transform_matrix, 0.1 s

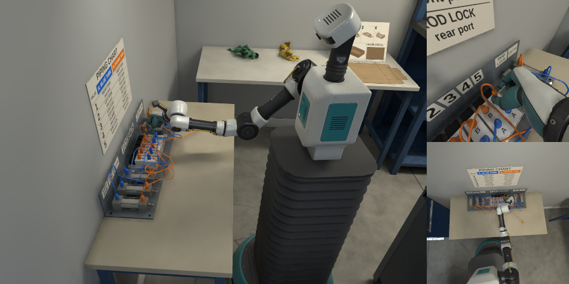R 690 -317 945, 58 21 -79, 31 -95 -2, 2, tips 15 35 124, 16 58 126, 7 45 63, -10 43 55, -22 42 51. Base. Camera 467 962 1864, -6 -79 -61, -100 6 2
matrix: 0.752 0.310 0.582 0.690 0.229 -0.951 0.210 -0.317 0.618 -0.024 -0.786 0.945; gripper: 0.002; thumb: 0.015 0.035 0.124; index: 0.016 0.058 0.126; middle: 0.007 0.045 0.063; ring: -0.010 0.043 0.055; little: -0.022 0.042 0.051
base: 0.000 0.000 0.000

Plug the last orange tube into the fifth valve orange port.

matrix: 0.752 0.310 0.583 0.690 0.229 -0.951 0.210 -0.317 0.619 -0.024 -0.785 0.940; gripper: 0.000; thumb: 0.016 0.047 0.120; index: 0.018 0.045 0.121; ring: -0.010 0.043 0.056; little: -0.021 0.041 0.051
